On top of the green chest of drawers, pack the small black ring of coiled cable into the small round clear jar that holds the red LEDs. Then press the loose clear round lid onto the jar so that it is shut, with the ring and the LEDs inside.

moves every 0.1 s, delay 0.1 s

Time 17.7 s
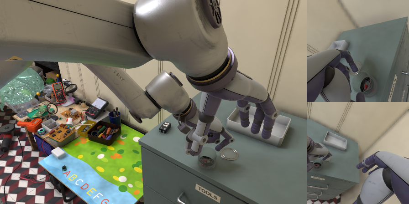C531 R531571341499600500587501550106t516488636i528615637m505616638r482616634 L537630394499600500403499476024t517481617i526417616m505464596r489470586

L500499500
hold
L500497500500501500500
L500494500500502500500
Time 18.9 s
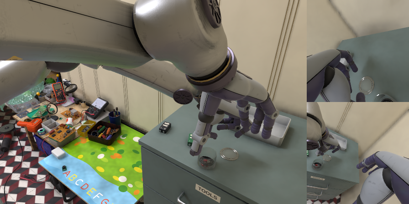C531 R531571341499600500587501550106t516488636i528615637m506616638r482616634 L553622400500600500401500488025t517481617i526416616m505464598r489470588

L512500505500503499500
L505500502
L502500501
hold
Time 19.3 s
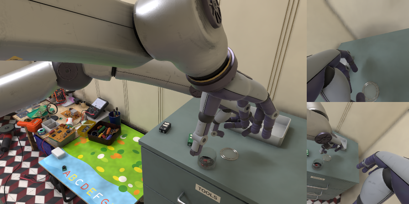C531 R531571341499600500587501550106t516488636i528615637m505616638r482616634 L557622401501600500400501492025t517481617i526416616m505464598r489470588

hold
Li500499502m500500501
Lt501503507i500494510m500495509
Lt502512516i501480519m500482522
Lt500523518i502474518m500455535
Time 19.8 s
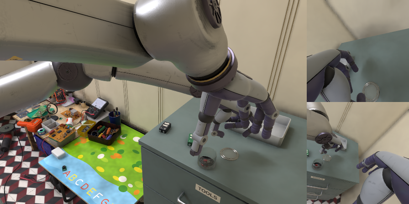C531 R531571341499600500587501550106t516488636i528615637m506616638r482616634 L557622401501600500400501492030t518483621i526412623m505461603r489470588

Lt499526511i502472508m500437530
Lt498519503i501490503m500449517
Lt500508500m500469504
Lt499503500i500501501m500482500
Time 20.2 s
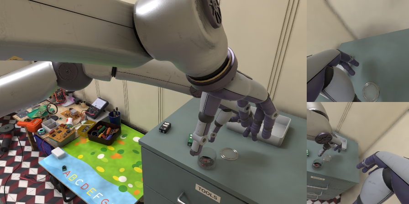C531 R531571341499600500587501550106t516488636i528615637m506616638r482616634 L557622401501600500400501492102t517510636i528385637m506398638r489470588

Lt499502500
hold
hold
Lt500497501i500501500m500501500
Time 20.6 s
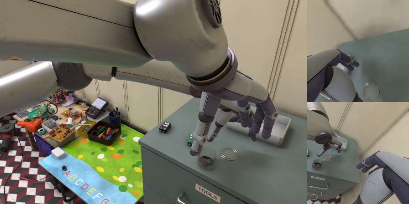C531 R531571341499600500587501550106t516488636i528615637m505616638r482616634 L557622401501600500400501492106t516513635i528385637m506385638r489470588

L500501500t500491502i499507501m500506500
L500504501t500487501i499512501m500512500
L500506502t500489500i499513500m500511500
L501506502t500491500i499511500m500511500
L501505501t500490500i499510500m500512500
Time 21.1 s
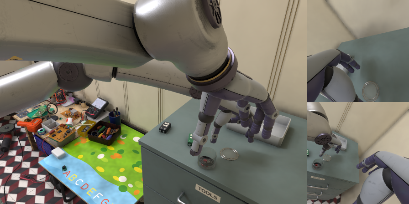C531 R531571341499600500587501550106t516488636i528615637m506616638r482616634 L557623402501600500400501492088t517500637i527397638m506395638r489470588

L500505502t500488500i499511500m500512500
L500504502t500490500i499510500m500511500
L501505502t500499500i500500499m500501500
L501505502i500500499m500501500
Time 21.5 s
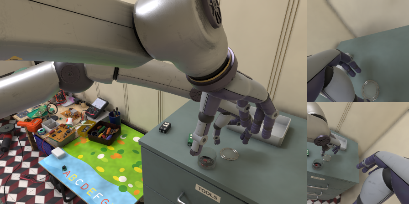C531 R531571341499600500587501550106t516488636i528615637m506616638r482616634 L558626402501600500400501492062t517488637i526410638m506409638r489470588

L500505502t500498500i500502500m500502500
L500505501m500504499r500500499
L500506501t500501500i500501501m500501500r500500501
L500506500t500501500i500501500m500501500
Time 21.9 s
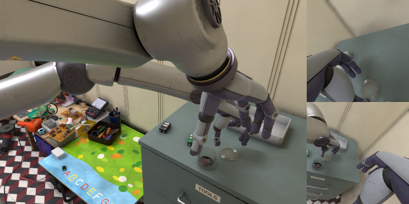C531 R531571341499600500587501550106t516488636i528615637m506616638r482616634 L558628403501600500400501492059t517487637i526412638m505412638r489470588

L500505500t500496500i500502500m500502500r500500499
L501505500t500497500i500501500m500501500r500499500
L501505500t500497500i500502500m500502500r500500499
L500505500t500500499i500499500m500499500r500500501
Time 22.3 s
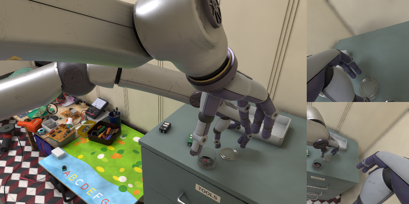C531 R531571341499600500587501550106t516488636i528615637m506616638r482616634 L558630403501600500400501492055t517485637i526413638m505413638r489469588

L500505500
L500505500
L500505500
L500505500
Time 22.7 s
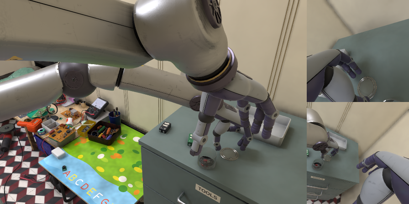C531 R531571341499600500587501550106t516488636i528615637m506616638r482616634 L558633403501600500400501492056t517485636i526412638m505412638r489469588

L500506500
L500506500
L500505500
L500505500
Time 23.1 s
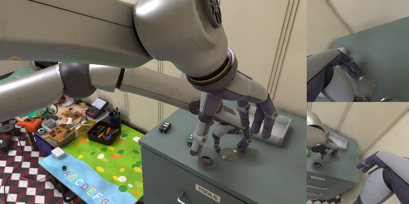C531 R531571341499600500587501550106t516488636i528615637m505616638r482616634 L558635403501600500400501492056t517485636i526412638m505412638r489469588

L500505500
L500504500
L500500500t500500501
hold
hold
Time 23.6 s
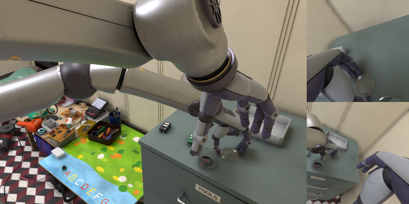C531 R531571341499600500587501550106t516488636i528615637m506616638r482616634 L558636403500600500400500492056t517485637i526412638m505412638r489469588

Lt499500500
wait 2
Lt500497500i500503500m500503500
Lt500495500i500505500m500505500
Li500505500m500505500
Lt500495500i499506500m500505500
Lt500495500i499506500m500505500
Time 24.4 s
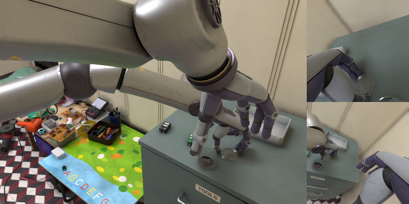C531 R531571341499600500587501550106t516488636i528615637m506616638r482616634 L558636403500600500400500492049t517482637i525416638m505417638r489469588

Li499506500m500505500
Lt500495500i499506500m500505500
Lt500495500i499506500m500505500
Lt500494500i499506500m500505500
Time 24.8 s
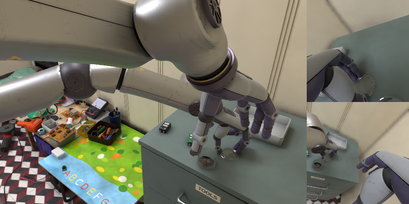C531 R531571341499600500587501550106t516488636i528615637m506616638r482616634 L558636403501600500400501492039t517479637i525423638m506423638r489469588

L500502499t500494500i500501500m500505500
Lt500494500m500501500
L500502500t500496499i500504499m500502499r500500499
L500502500t501492498i499507499m500504498r500501497
Lt501488497i499509498m500506498r500502495
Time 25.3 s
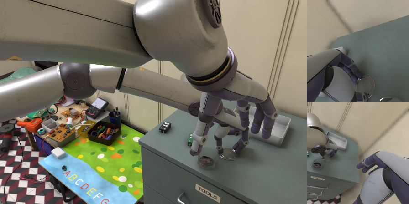C531 R531571341499600500587501550106t516488636i528615637m506616638r482616634 L558636403501600500400501492033t516475637i525426638m506426638r489469588

Lm500506498r500501495
Lr500501495
Lr500501495
Lr500501495
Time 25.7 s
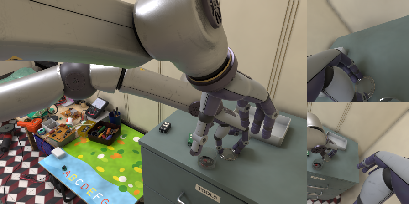C531 R531571341499600500587501550106t516488636i528615637m505616638r482616634 L558636403501600500400501492033t516476637i524426639m506426638r489471582

Lr500501495
L500499500r500501495
L500496500500502500500r500501495
L500491500500504500500r500500495
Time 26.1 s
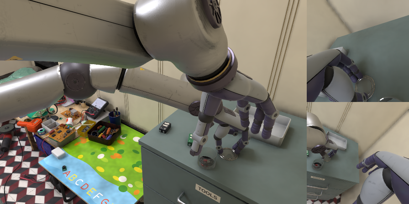C531 R531571341499600500587501550106t516488636i528615637m506616638r482616634 L558636403501600500400501492033t516476637i524426639m506426638r489472575

L500483500500505501500
L499476499500505501500
L494470496500506500500
L487467494500506500500
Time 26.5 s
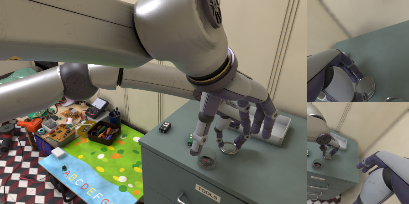C531 R531571341499600500587501550106t516488636i528615637m505616638r482616634 L558627403500600500400500500033t516476637i524426639m506426638r489472572

L479477489500505501500
L472490485500505501500
L470498483500505500500
L472502485500506500500
